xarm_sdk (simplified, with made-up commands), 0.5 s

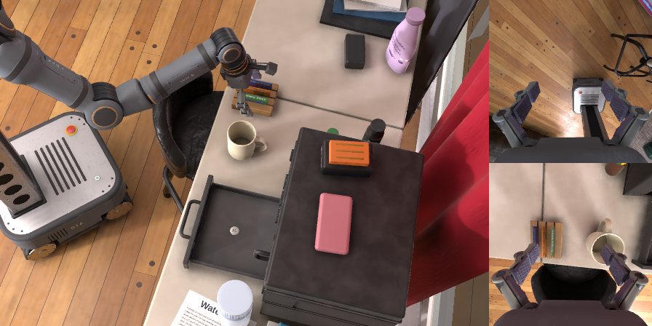R 599 -432 150, 26 -19 -95, -68 -74 -4, 106. L 641 216 129, 0 0 -100, 0 -100 0, 106. Camera 122 -1111 1499, 24 35 -91, 85 -52 2
right.set_servo_cartesian([599.1, -432.3, 150.2, -177.6, -18.7, -43.3])
right.set_gripper_position(850)
left.set_servo_cartesian([641.1, 216.1, 129.4, -179.9, 0.1, 0.0])
left.set_gripper_position(850)

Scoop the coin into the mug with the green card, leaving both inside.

right.set_servo_cartesian([618.5, -370.2, 110.5, -179.8, -20.7, -45.0])
left.set_servo_cartesian([641.0, 216.3, 129.4, -180.0, 0.1, 0.0])
